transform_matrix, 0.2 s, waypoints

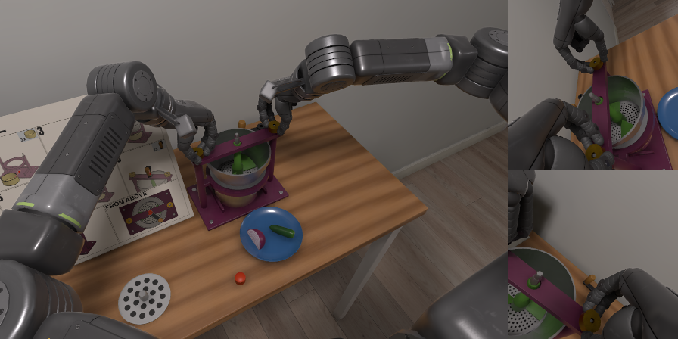R 531 -16 186, 0 0 -100, 100 6 0, 19, tips 11 30 124, 25 64 125, 6 65 125, -10 40 59, -21 39 53. L 532 159 186, -1 1 -100, -37 93 1, 12, tips 27 -34 122, 24 -60 124, 6 -63 124, -10 -41 58, -21 -41 53. Base. Camera 73 301 666, 57 -34 -75, -48 -87 2
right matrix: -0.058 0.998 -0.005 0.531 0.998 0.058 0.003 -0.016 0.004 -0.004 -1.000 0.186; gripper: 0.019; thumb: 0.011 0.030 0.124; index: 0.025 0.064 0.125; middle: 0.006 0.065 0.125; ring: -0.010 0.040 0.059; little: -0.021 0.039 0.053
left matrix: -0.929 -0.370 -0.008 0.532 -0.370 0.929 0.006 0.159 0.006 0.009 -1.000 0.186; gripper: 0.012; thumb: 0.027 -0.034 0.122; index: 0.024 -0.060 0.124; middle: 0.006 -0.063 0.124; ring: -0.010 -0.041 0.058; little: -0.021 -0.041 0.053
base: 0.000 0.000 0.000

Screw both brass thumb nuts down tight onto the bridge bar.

right matrix: 0.393 0.919 -0.002 0.532 0.919 -0.393 -0.004 -0.017 -0.004 0.000 -1.000 0.187; gripper: 0.003; thumb: 0.019 0.046 0.119; index: 0.023 0.058 0.123; middle: 0.006 0.057 0.122; ring: -0.010 0.041 0.057; little: -0.021 0.040 0.052
left matrix: -0.996 0.084 -0.004 0.536 0.084 0.997 0.001 0.162 0.004 0.000 -1.000 0.188; gripper: 0.000; thumb: 0.018 -0.044 0.119; index: 0.023 -0.057 0.123; middle: 0.006 -0.056 0.122; ring: -0.011 -0.042 0.056; little: -0.021 -0.041 0.051
